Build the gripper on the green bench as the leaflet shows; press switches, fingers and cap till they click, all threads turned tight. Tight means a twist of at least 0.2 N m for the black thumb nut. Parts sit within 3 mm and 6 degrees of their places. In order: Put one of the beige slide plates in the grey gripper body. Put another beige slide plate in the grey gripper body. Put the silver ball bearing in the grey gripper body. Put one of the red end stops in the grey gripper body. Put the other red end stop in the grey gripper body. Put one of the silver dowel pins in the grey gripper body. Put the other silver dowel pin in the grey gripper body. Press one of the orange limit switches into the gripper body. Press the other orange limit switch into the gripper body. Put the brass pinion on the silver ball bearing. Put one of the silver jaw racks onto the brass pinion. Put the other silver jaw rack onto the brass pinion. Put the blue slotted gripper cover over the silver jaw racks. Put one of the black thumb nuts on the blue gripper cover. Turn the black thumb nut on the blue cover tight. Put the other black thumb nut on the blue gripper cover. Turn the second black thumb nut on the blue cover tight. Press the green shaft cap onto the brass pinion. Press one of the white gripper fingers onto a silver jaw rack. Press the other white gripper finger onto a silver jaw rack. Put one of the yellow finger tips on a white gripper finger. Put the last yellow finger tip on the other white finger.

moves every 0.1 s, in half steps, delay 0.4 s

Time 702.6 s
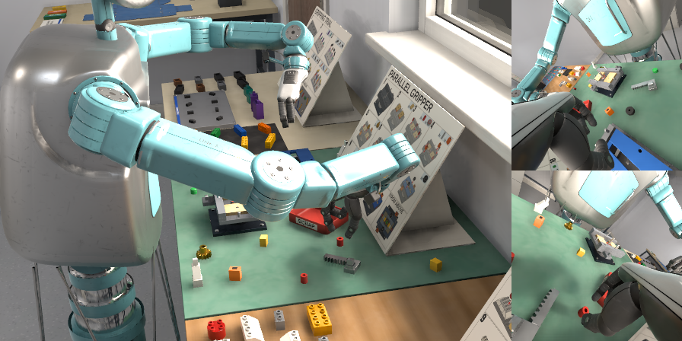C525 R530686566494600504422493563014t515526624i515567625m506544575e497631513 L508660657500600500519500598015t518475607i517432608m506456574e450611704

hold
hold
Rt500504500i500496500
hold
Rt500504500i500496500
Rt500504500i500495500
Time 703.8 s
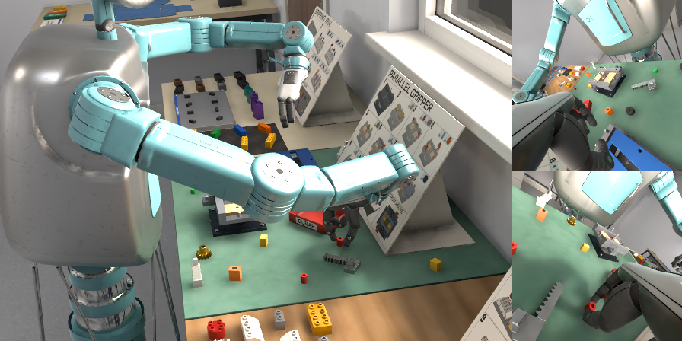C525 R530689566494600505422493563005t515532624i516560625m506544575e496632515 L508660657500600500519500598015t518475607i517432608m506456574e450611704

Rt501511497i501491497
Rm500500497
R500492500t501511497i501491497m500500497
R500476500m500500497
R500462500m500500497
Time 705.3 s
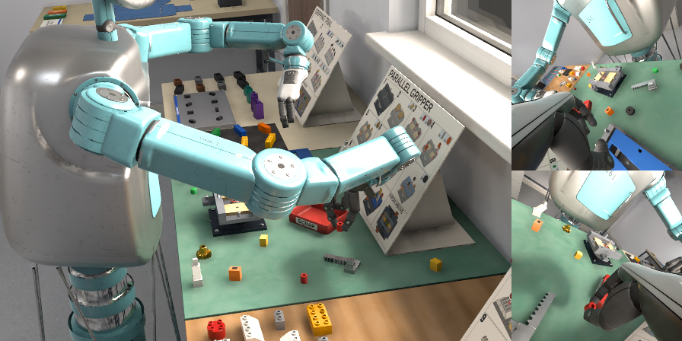C525 R530680566494600505422493563002t515534624i516558625m506545565e498629512 L508660657500600500519500598015t518475607i517432608m506456574e450612704

R427458563498476500500
R422462568500474500500
R418468568500472500500
R416474570500472500500e504496549
R418478572500472500500e507484553
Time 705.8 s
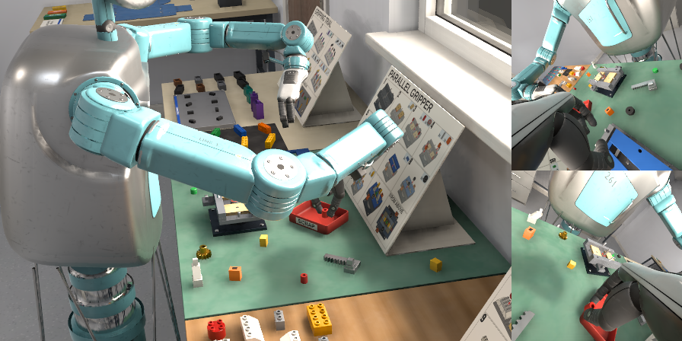C525 R519673576496600503415495553002t515534624i516558625m506545563e498629513 L508660657500600500519500598015t518475607i517432608m506456574e450612704

R416484572500472500500e506480559
R416492572500474500500e499488566
R416498572502474500500
R418508570502474500500
R423522564500474500500e482500576
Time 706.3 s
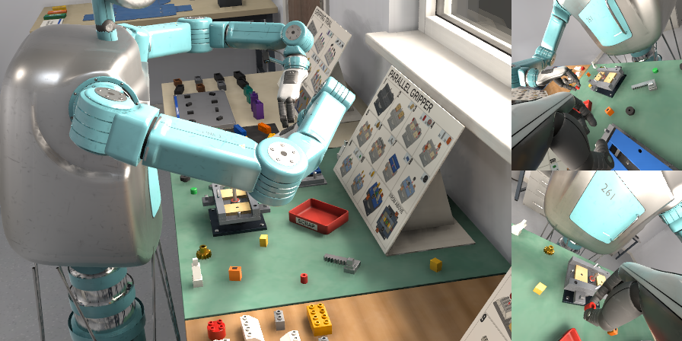C525 R497665594496600501405496530002t515534624i516558625m506545563e499626527 L508660657500600500519500598015t518475607i517432608m506456574e450612704

R439534550500480500500e486488561
R464540531502488500500e493486535
R484532514502494500500e496492516
R496516503
hold
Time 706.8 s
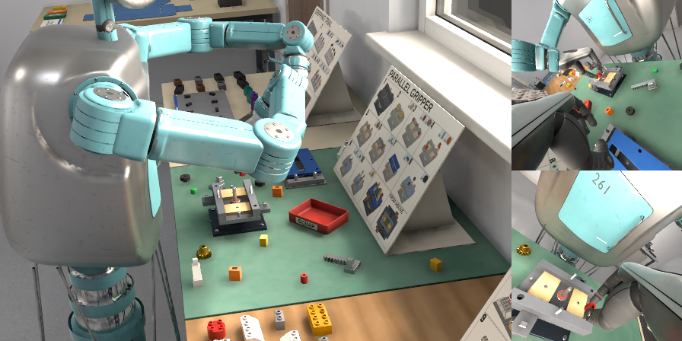C525 R475668612496600500400496506002t515534624i516558625m506545563e496625546 L508660657500600500519500598015t518475607i517432608m506456574e450612704

hold
hold
R500502500
R500506498
R500510498498500498500
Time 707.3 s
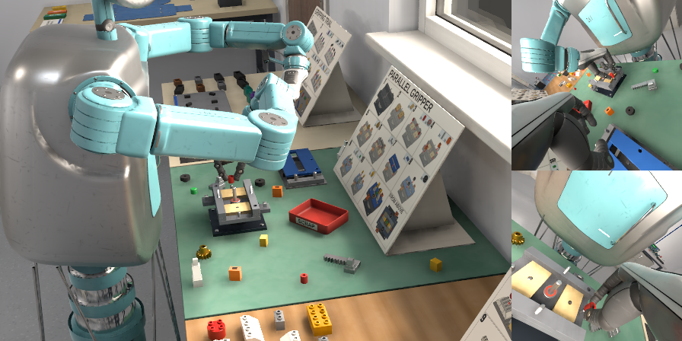C525 R472673615496600501400496502002t515534624i516558625m506545563e495625548 L508660657500600500519500598015t518475607i517432608m506456574e450611704

R500510498
R500508500500500500500
R500508500
hold
hold
hold
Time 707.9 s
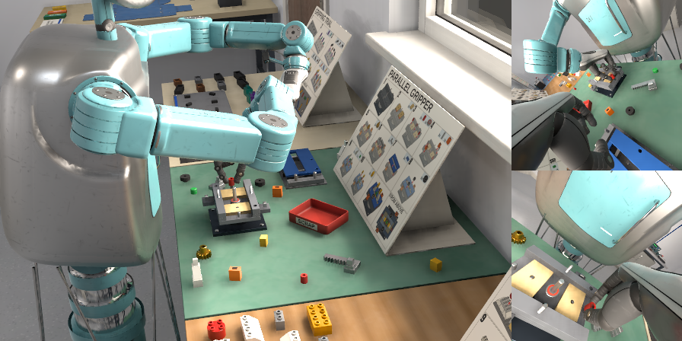C525 R472675615497600500400497502002t515534624i516558625m506545563e495625548 L508660657500600500519500598015t518475607i517432608m506456574e450611704

R500506500
R500510500498500500500
R500510500
R500508500t502510497i501491497
hold
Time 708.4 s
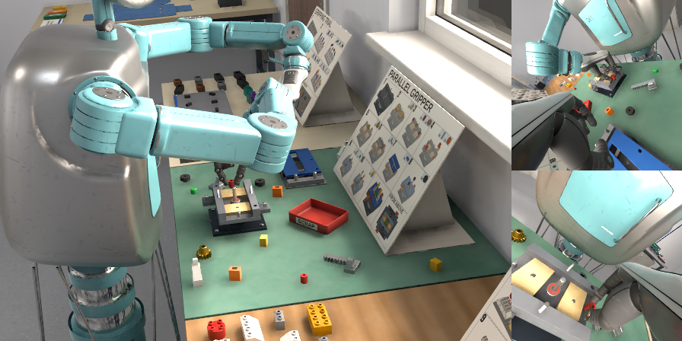C525 R472676615497600500400497502002t515534624i516558625m506545563e495626548 L508660657500600500519500598015t518475607i517432608m506456574e450611704

hold
hold
Rt501505499i500496499
Rt499500500i500499500
Rt500499500i500501500
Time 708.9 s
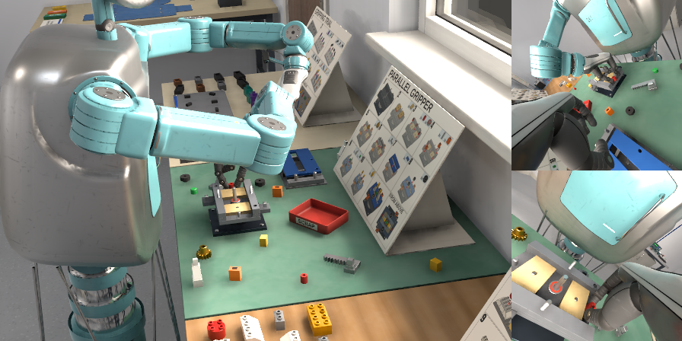C525 R472678615497600499400497502002t515534624i516558625m506545563e494627549 L508660657500600500519500598015t518475607i517432608m506456574e450611704

Rt500498500i500501500
Rt501498500i500502500
Rt501497500i500503500
Rt500496500i499504500
Rt500497500
hold
Rt500497500
hold
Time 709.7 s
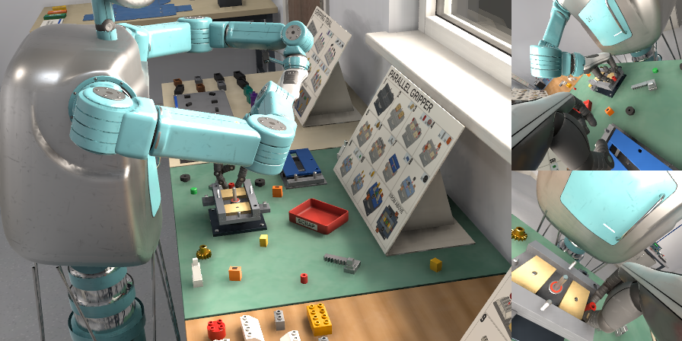C525 R472678615497600499400497502008t515530624i516562625m506545562e494627549 L508660657500600500519500598015t518475607i517432608m506456574e450611704

hold
R500494500t500496500
R500482500
R502466500
R500454500t500500501i500501500m500500502
R500452500t500502501m500499507e512468500
R500456500i500501500m500499505e514458500
R500470500m500498505e510464501
